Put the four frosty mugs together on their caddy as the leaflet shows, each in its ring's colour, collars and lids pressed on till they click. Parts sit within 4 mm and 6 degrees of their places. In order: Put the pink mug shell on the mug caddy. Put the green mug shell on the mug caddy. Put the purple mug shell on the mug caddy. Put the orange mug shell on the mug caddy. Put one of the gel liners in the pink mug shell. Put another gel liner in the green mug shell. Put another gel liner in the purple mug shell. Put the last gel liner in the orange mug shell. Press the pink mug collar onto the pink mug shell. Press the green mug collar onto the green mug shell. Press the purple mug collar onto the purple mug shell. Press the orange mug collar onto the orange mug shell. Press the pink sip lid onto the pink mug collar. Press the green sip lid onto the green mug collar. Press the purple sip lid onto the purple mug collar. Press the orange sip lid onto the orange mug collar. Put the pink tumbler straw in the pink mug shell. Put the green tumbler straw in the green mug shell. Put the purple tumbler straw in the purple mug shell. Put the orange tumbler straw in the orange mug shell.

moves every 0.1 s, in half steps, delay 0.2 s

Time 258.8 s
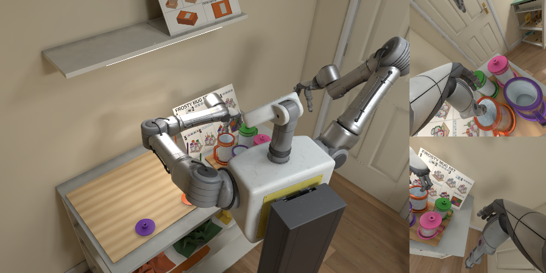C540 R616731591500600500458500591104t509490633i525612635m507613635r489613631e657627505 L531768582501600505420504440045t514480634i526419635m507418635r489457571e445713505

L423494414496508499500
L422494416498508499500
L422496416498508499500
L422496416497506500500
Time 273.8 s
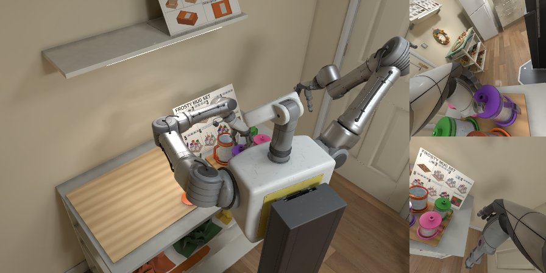C540 R616731591500600500458500591104t509490633i525612635m507613635r489613631e658627505 L542774565504600502406504533038t514476634i526422635m506422635r489456571e456712511

L412512434497488500500e409502439
L409518431497486500500e411500432
L409520431498486499500
L409520431500484500500
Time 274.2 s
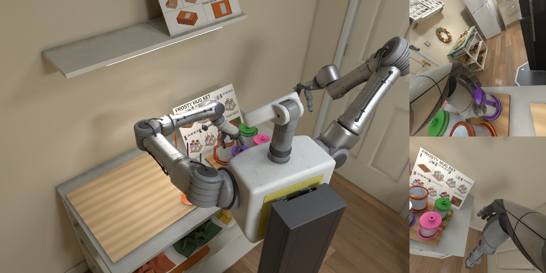C540 R616731591500600500458500591104t509490633i525612635m507613635r489613631e658627505 L529774555504600502404503527045t514480634i526419635m506419635r489456571e442711503

L411528432499484502500
L415540433497484500500
L419552438498484499500e445514415
L422562441500486500500e454514419
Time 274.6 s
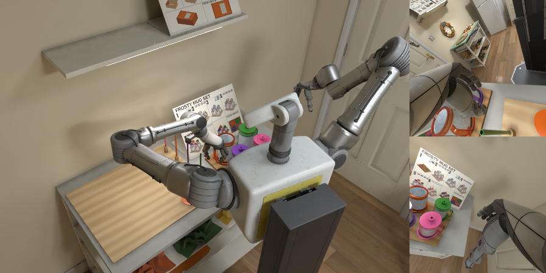C540 R616731591500600500458500591104t509490633i525612635m507613635r489613631e657627505 L507780539504600502401503514045t514480634i526418635m506419635r489456571e421713480

L427564444499488502500
L430566446499488502500
L442554454500490500500
L458538466
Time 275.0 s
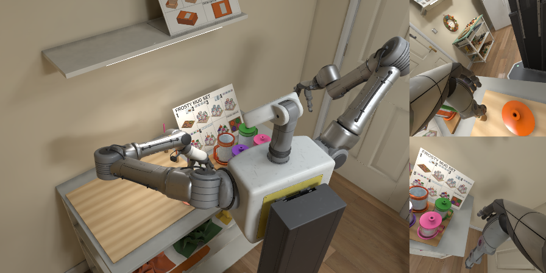C540 R616731591500600500458500591104t509490633i525612635m507613635r489613631e658627505 L491793527503600502400503504045t514480634i526418635m506419635r489456571e412716463

L475522480
L485512490
L495506494
hold
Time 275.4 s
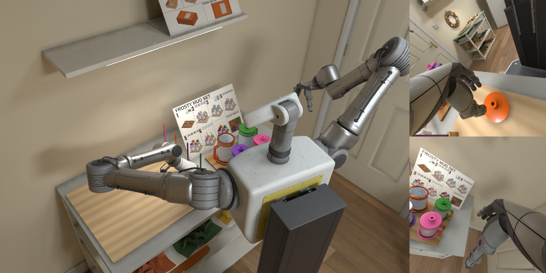C540 R615731591500600500458500591104t509490633i525612635m507613635r489613631e658627505 L483800522504600503400504500045t514480634i526418635m506419635r489456571e410718457

L500498497500498500500
hold
L500498497500500500500
hold
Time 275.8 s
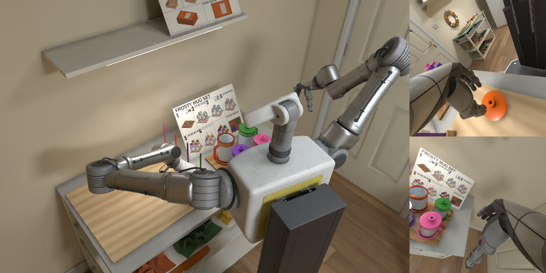C540 R616731591500600500458500591104t509490633i525612635m507613635r489613631e658627505 L483801521504600502400504500045t514480634i526418635m506419635r489456571e410719456

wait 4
L501500498
L503500500
hold
hold
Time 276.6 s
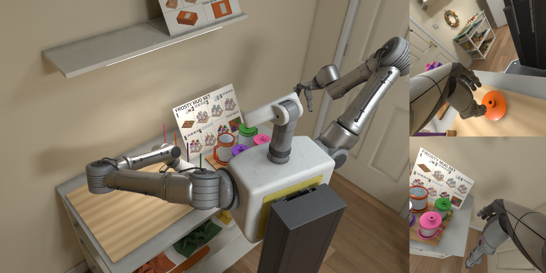C540 R616731591500600500458500591104t509490633i525612635m507613635r489613631e658627505 L483801521504600502400504500045t514480634i526418635m506419635r489456571e410719457

hold
L500520497
L500542497
L501556498e511528512
L501556498e510528510
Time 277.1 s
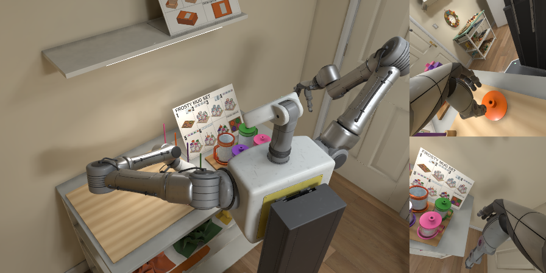C540 R616731591500600500458500591104t509490633i525612635m507613635r489613631e658627505 L483803521504600502400504500045t514480634i526418635m506419635r489456571e410720457

L501544498
L500532497
L500524497
L501520498
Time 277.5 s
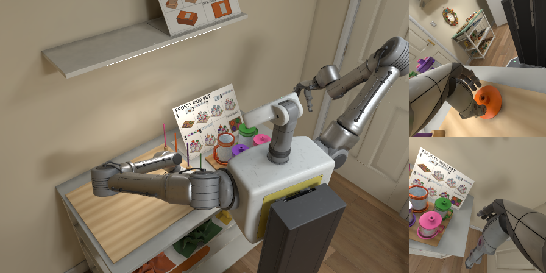C540 R616731591500600500458500591104t509490633i525612635m507613635r489613631e657627505 L483814521504600502400504500045t514480634i526418635m506419635r489456571e413726458

L501512498
L500504497
L500500497
hold
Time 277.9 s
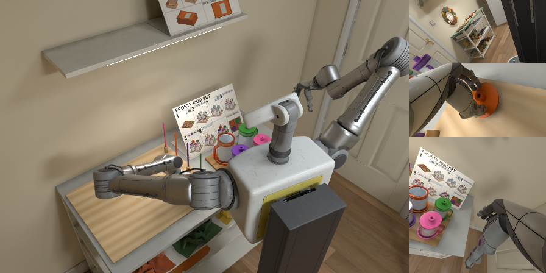C540 R616731591500600500458500591104t509490633i525612635m507613635r489613631e657627505 L483819521504600502400504500045t514480634i526418635m506419635r489456571e414729459

Lt500498500i500501500m500501500
Lt501495500i500504500m500504500
Lt501491500i500508500m500508500
Lt502490500i500510500m500510500
Lt502490500i500511500m500511500
Lt501491500i500510500m500511500
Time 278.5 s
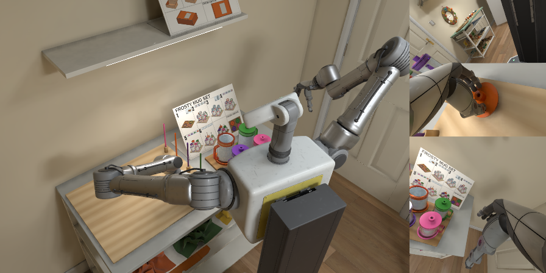C540 R616731591500600500458500591104t509490633i525612635m507613635r489613631e657627505 L483819521504600502400504500033t515474634i526424635m506425635r489456571e414729459

Lt500499500i499500500m500501500
Lt501488496i499503498m500505497r500500498
Lt502476490i498509496m500510494r500500497
Lt503471488i498513495m500513493r500500497
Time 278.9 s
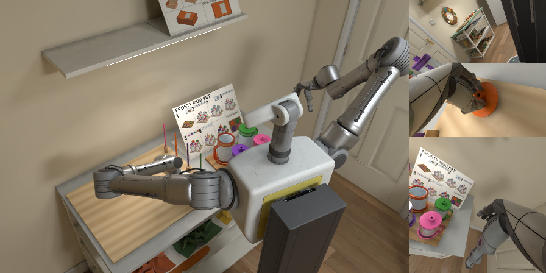C540 R616731591500600500458500591104t509490633i525612635m507613635r489613631e657627505 L483819521504600502400504500021t515468634i525431635m506432636r489456571e414729459

Lt502474490r500500497
Lt502474490i498515496m499515494r500500497
Lt502474490r500500497
Lt502473489r500500497
